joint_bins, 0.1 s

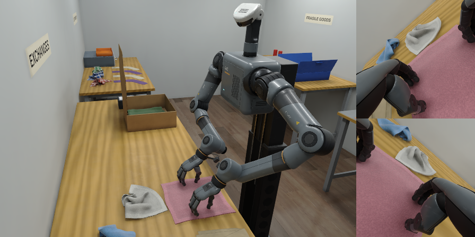R joints 25 14 -89 93 -13 -82 98, 354 106 27, 0 1 -100, 100 1 0, 46, tips 17 16 124, 26 78 125, 6 78 124, -15 79 121. L joints -14 72 -51 117 -20 -38 91, 355 293 27, 0 1 -100, -100 -1 0, 45, tips 17 -16 123, 26 -77 125, 6 -78 125, -15 -78 121. Torso joints 790. Base. Camera 691 1153 860, -23 -88 -41, -97 25 1

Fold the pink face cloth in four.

128 127 128 126 128 129 129 123 128 128 128 128 128 128 128 128 128 128 128 128 128 126 128 126 127 129 128 121 128 128 128 128 128 128 128 128 128 128 128 128 128 128 128 128
